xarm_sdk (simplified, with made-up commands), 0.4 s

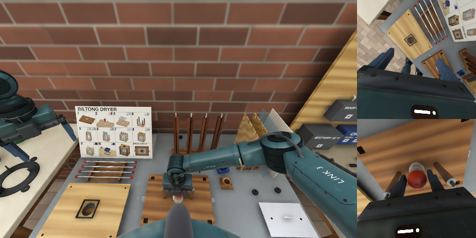R 378 3 77, 0 -1 -100, -4 -100 1, 54. L 390 389 372, 0 0 -100, 63 -77 0, 110. Base. Head 0 40. Camera 114 0 711, 77 0 -64, 0 -100 0
right.set_servo_cartesian([377.7, 3.0, 77.2, 179.4, 0.0, -2.6])
right.set_gripper_position(414)
left.set_servo_cartesian([390.1, 388.6, 372.1, 179.9, -0.2, 39.3])
left.set_gripper_position(850)
base.move(0.0, 0.0, 0.0)
head.move(0.0, 40.0)

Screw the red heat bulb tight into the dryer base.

right.set_servo_cartesian([378.0, 3.3, 77.9, 179.8, 0.4, 46.8])
right.set_gripper_position(306)
left.set_servo_cartesian([389.9, 388.8, 372.0, 179.9, -0.2, 39.3])
base.move(-0.2, -0.1, 0.0)
head.move(0.1, 40.0)
